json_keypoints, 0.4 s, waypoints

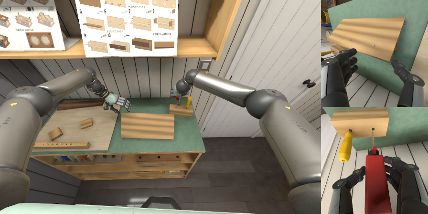R 786 -101 1091, 64 -2 -77, 3 100 0, 35, tips 0 -26 143, 23 29 146, 0 27 146, -23 25 146. L 659 283 1040, 0 -51 -86, 0 86 -51, 83, tips 0 51 145, 23 -50 147, 0 -50 147, -23 -49 147. Base. Head 2 47. Camera 138 4 1643, 68 3 -73, 4 -100 0
{"right": {"points": [709.6, -98.1, 1182.7, 785.5, -128.4, 1090.7, 787.4, -73.2, 1090.7], "thumb": [0.0, -25.9, 143.4], "index": [23.0, 29.0, 146.3], "middle": [0.0, 27.1, 146.5], "ring": [-23.0, 25.3, 146.3]}, "left": {"points": [659.3, 343.3, 1143.8, 658.6, 327.0, 1014.2, 659.1, 238.2, 1066.3], "thumb": [0.0, 51.2, 145.0], "index": [23.0, -49.8, 146.7], "middle": [0.0, -49.5, 146.5], "ring": [-23.0, -49.5, 146.8]}, "base": [0.0, 0.0, 0.000], "head": [0.040, 0.820]}

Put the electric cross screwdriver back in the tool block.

{"right": {"points": [709.9, -94.9, 1174.2, 786.5, -118.0, 1082.5, 787.7, -77.5, 1082.3], "thumb": [0.0, 12.0, 123.5], "index": [23.0, 4.1, 138.3], "middle": [0.0, 2.1, 137.8], "ring": [-23.0, 1.6, 138.2]}, "left": {"points": [659.3, 343.7, 1143.1, 658.6, 327.8, 1013.2, 659.0, 238.0, 1066.0], "thumb": [0.0, 51.2, 144.9], "index": [23.0, -49.4, 146.6], "middle": [0.0, -49.5, 146.4], "ring": [-23.0, -49.5, 146.7]}, "base": [-0.1, -0.3, -0.001], "head": [0.038, 0.820]}
